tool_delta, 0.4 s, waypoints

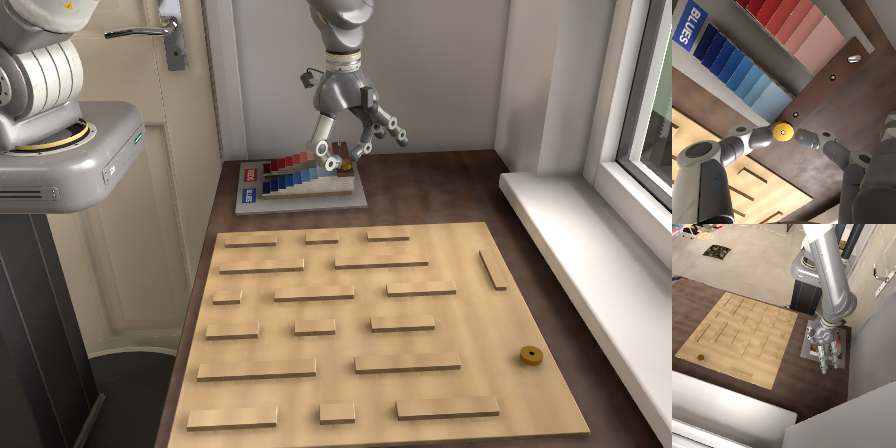R 7 476 1049, 1 100 0, 73 -1 68, 26, tips 0 -26 158, 30 124 157, 0 24 161, -30 125 157. Camera 548, -1 50 87, 100 2 0

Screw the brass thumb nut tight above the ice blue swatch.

R500499500500500470499t500500500i500500500m500500500r500499501
